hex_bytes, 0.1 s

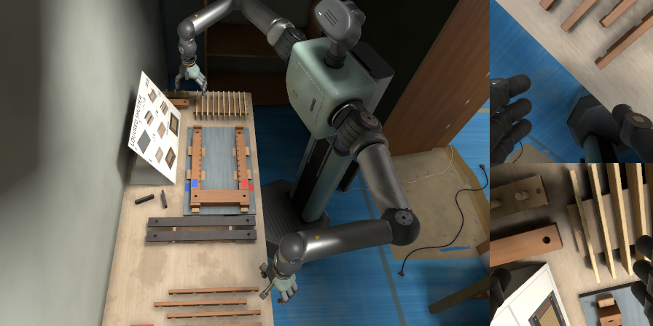R -158 1158 1275, 2 100 1, 99 -2 -13, 111, tips 0 -65 145, 23 64 147, 0 64 147, -23 64 147. L 201 1153 351, 0 100 1, -71 0 71, 72, tips 0 46 145, 23 -44 147, 0 -44 146, -23 -44 147. Base. Camera 1289, 7 81 59, 100 -9 0

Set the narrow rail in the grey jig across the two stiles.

8407A98337FB80A6991DF8008008008008008008008008008008008008008008008008008006D6800800800800800800800800800800800800800800800
